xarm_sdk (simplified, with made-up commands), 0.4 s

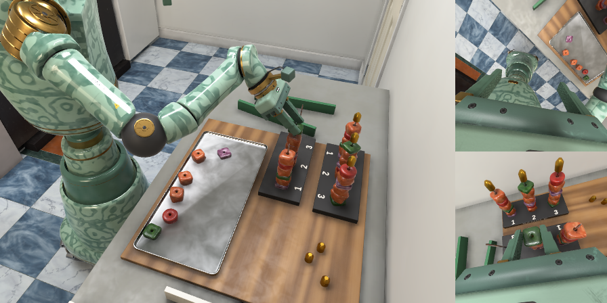R 629 -350 989, 61 -35 -71, -50 -87 -1, 35. L 342 -67 1237, 0 0 -100, 0 -100 0, 110. Base. Camera 340 -984 1539, 12 71 -69, 98 -17 0
right.set_servo_cartesian([629.4, -349.9, 989.0, -179.4, -44.9, -30.5])
right.set_gripper_position(267)
left.set_servo_cartesian([342.4, -67.0, 1237.2, 180.0, 0.2, 0.0])
left.set_gripper_position(850)
base.move(0.0, 0.0, 0.0)

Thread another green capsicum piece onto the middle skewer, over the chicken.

right.set_servo_cartesian([629.2, -350.0, 973.1, -179.3, -44.9, -30.6])
right.set_gripper_position(255)
left.set_servo_cartesian([342.2, -66.9, 1237.2, 180.0, 0.2, 0.0])
base.move(0.1, 0.1, 0.0)
